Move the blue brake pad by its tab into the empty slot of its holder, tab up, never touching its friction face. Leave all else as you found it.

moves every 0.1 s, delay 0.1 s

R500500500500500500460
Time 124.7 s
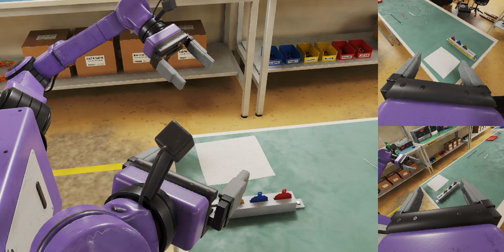C536 R503580339543533584588506453094e460586214 L503605441569548446435507424094e393620469

R502502503499502501460
R506505509497505503460
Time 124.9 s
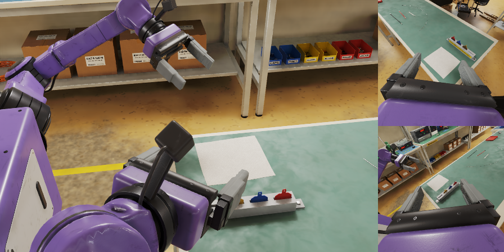C536 R503580339543533584588506453076e460586214 L503605441569548446435507424094e393620469

R510510517495509506465
R514515525493513508500
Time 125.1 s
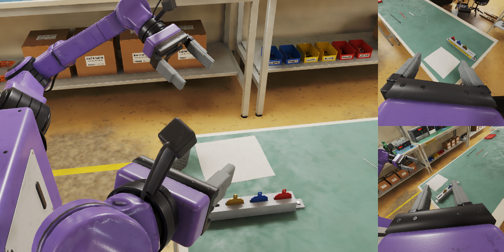C536 R504581341545535582586507450037e461584216 L503605441569548446435508424094e393620469

R516521531492515509500
R517525535492517510500
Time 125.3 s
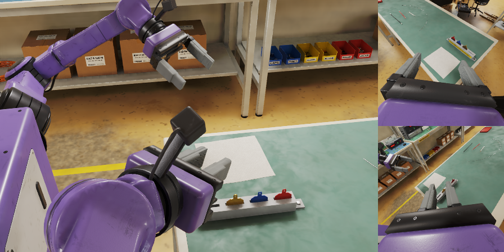C536 R507584345549541577581509443026e465577220 L503605441569548446435508424094e393620469

R517528537492517510500
R517530537491518510500
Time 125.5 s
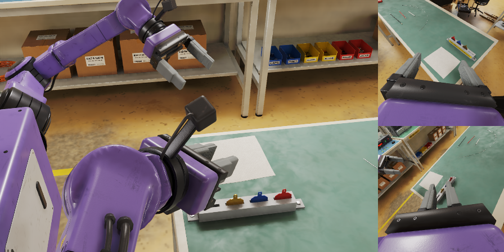C536 R510588351554548569575511434026e470568228 L503605441569548446435508424094e392620469

R516532537491518510500
R516533536491518510500
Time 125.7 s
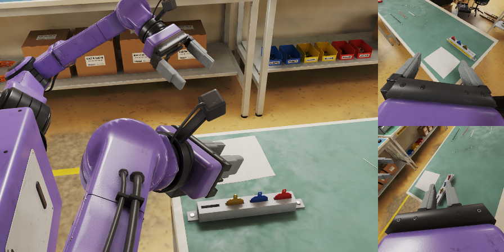C536 R513594358558555560567511426026e474560238 L503605441569548446435508424094e393620469

R515534534491517510500
R515536532491517510500
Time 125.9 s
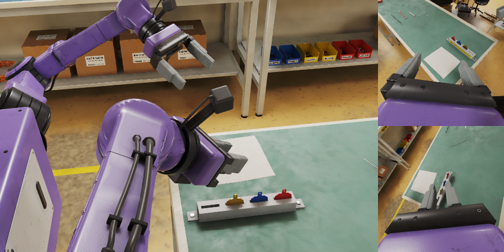C536 R516599364560562551557511419026e478555250 L503605441569548446435508424094e393620469

R515537531491517510500
R516539529491517510500
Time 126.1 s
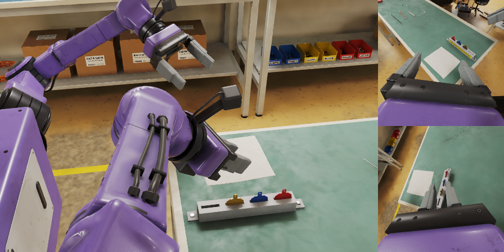C536 R519606370560568541548510413026e481552262 L503605441569548446435508424094e393620469

R517539526491517511500
R517540522492517511500
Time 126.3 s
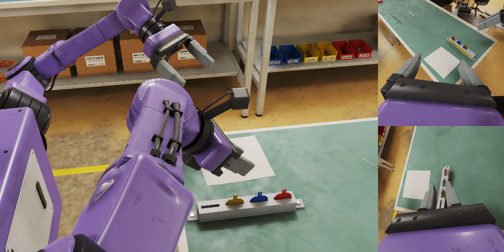C536 R522612375560574531538508408026e483551274 L503605441569548446435508424094e393620469

R515536516492517510500
R513531510493515508500
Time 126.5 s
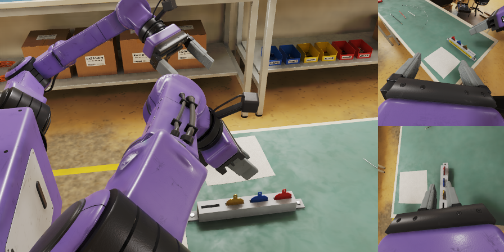C536 R525619379557579521528505404026e485553284 L503605441569548446435507424094e393620469

R510522505494512507500
R506515501496508505500
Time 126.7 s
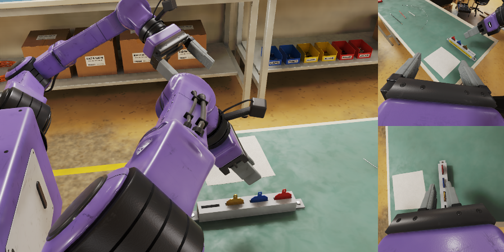C536 R528625380555583512519502402026e487556292 L504605441569548446435507424094e393620469

R503508500498505503500
R502503499499502501500
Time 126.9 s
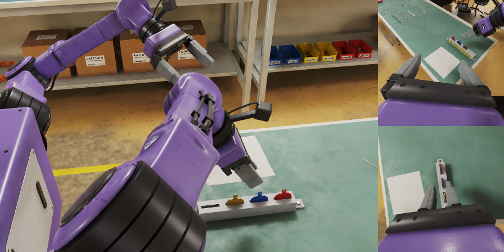C536 R529627381552585508514501401026e487558296 L503605441569548446435507424094e393620469

hold
hold
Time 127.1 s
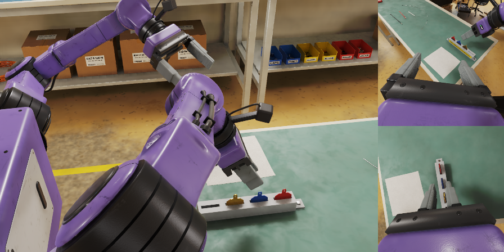C536 R529628380552585507513500401026e487558297 L503605441569548446435507424094e393620469

R501501500
R503506500
R507511500
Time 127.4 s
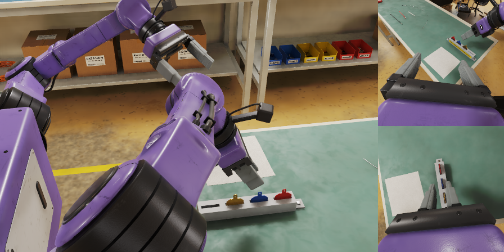C536 R529628380552585507513500401026e487558297 L503605441569548446435507424094e392620469

R510517500
R511519501
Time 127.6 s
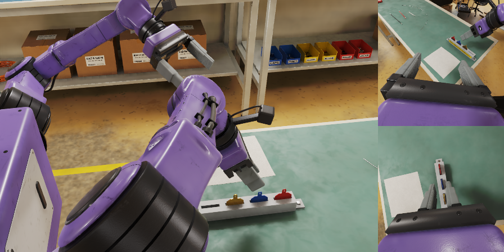C536 R530629380552585507513500401026e488559297 L503605441569548446435507424094e392620469

R510518501
R509515501
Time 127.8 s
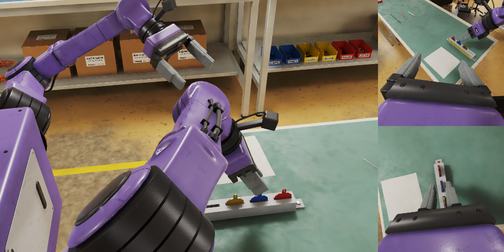C536 R532633381552585507513500401026e489561298 L503605441569548446435507424094e392620469

R507510500
R504506500
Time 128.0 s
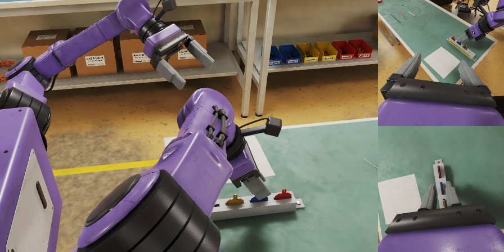C536 R534636381552585507513500401026e490563299 L503605441569548446435507424094e392620469

R502503500
hold
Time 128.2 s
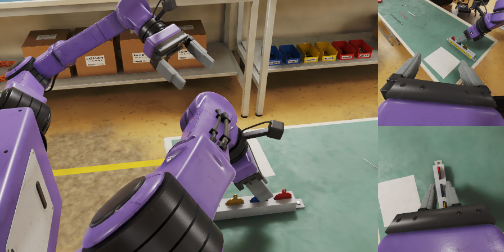C536 R535637381552585507513500401026e491563299 L503605441569548446435507424094e392620469

hold
R500500500500500500489
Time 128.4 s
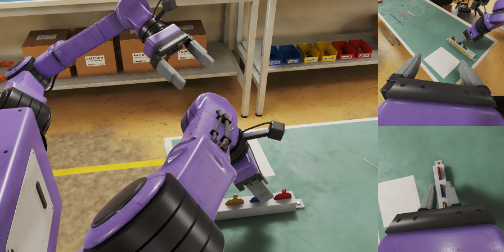C536 R535637381552585507513500401026e491564299 L503605441569548446435507424094e392620469

hold
hold
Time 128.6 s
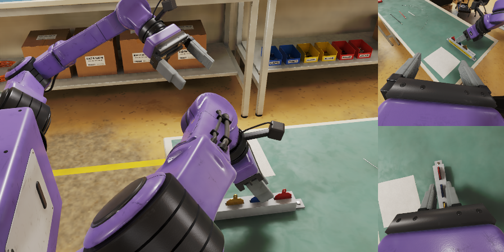C536 R535637381552585507513500401024e491564299 L503605441569548446435507424094e392620469

R500501499
R500501499500500500485
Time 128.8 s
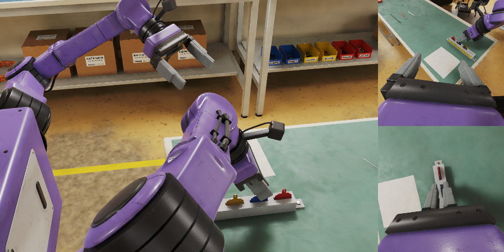C536 R535637381552585507513500401015e491564299 L503605441569548446435507424094e393620469

hold
R500500500
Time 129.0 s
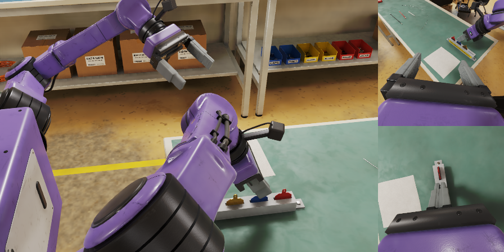C536 R535637381552585507513500401001e491564299 L503605441569548446435507424094e393620469

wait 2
R500497500
R500494500
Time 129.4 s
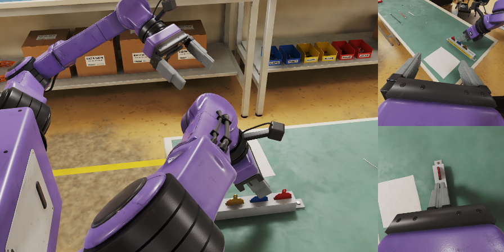C536 R535637381552585507513500401000e491564299 L503605441569548446435507424094e393620469

R500488500
R499485500
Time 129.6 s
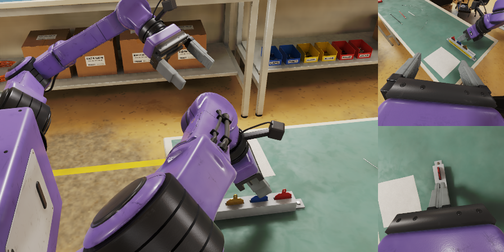C536 R535637381552585507513500401000e491563299 L503605441569548446435507424094e393620469

R498480500
R494477499
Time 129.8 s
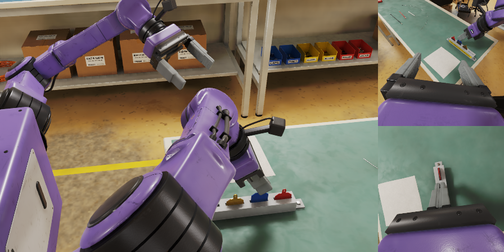C536 R535634381552585507513500401000e490563298 L503605441569548446435507424094e393620469

R485475497
R473476495
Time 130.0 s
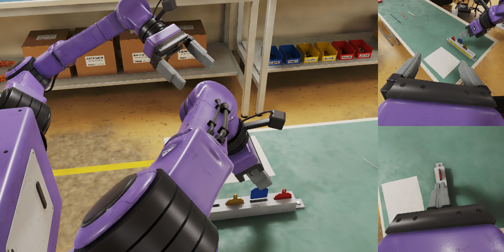C536 R534630381552585507513500401000e489561298 L503605441569548446435507424094e393620469

R461483494e484480493
R454491493
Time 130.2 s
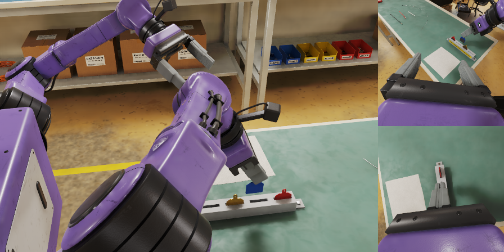C536 R530626380552585507513500401000e488558296 L504605441569548446435507424094e393620469

R454503493
R460511494
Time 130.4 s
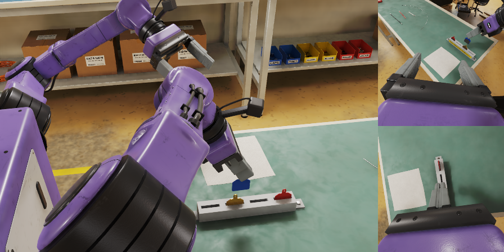C536 R523624379552585507513500401000e485555295 L503605441569548446435507424094e393620469

R472517495
R482519497
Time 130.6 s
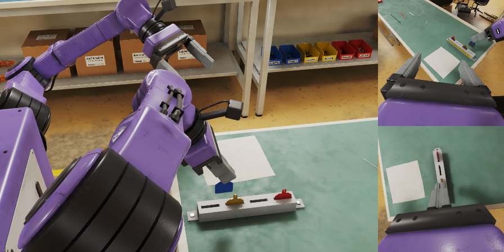C536 R515625378552585507513500401000e483553294 L503605441569548446435507424094e393620469

R491516498
R496511499
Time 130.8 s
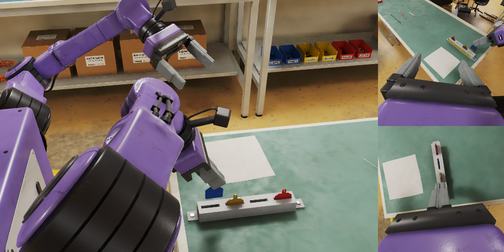C536 R511628378552585507513500401000e483553295 L503605441569548446435507424094e393620469

hold
R500503500
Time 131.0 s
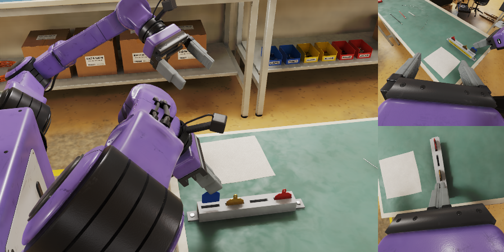C536 R510631378552585507513500401000e483554295 L503605441569548446435507424094e393620469

R500501500
hold
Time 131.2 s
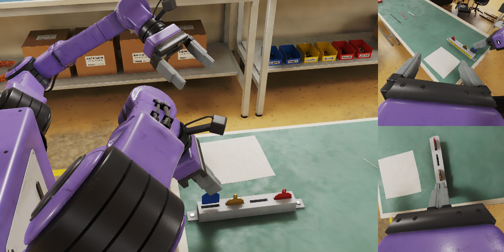C536 R510631377552585507513500401000e483554296 L503605441569548446435507424094e393620469

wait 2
R500501499
R500503500
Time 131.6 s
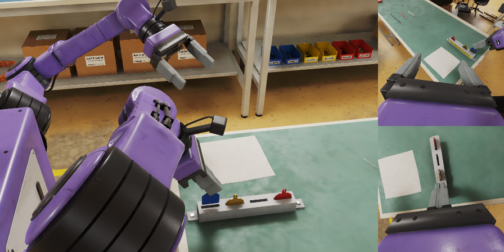C536 R510632378552585507513500401000e484554296 L503605441569548446435507424094e393620469

R500505500
R500506500
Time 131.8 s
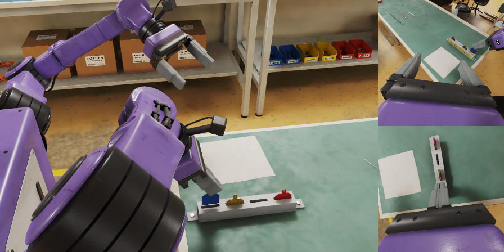C536 R510632377552585507513500401000e484554296 L503605441569548446435507424094e393620469

R500506500
R500506499
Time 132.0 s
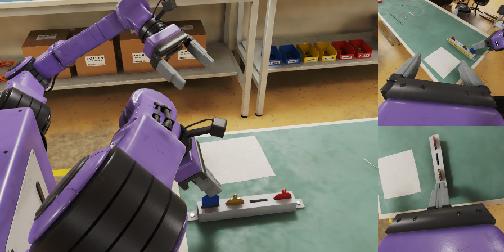C536 R510633378552585507513500401000e484554296 L503605441569548446435507424094e393620469

R500506500
R500506500
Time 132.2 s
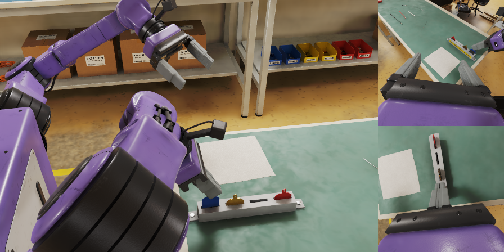C536 R510634378552585507513500401000e484555296 L503605441569548446435507424094e393620469

R500506500
R500506500
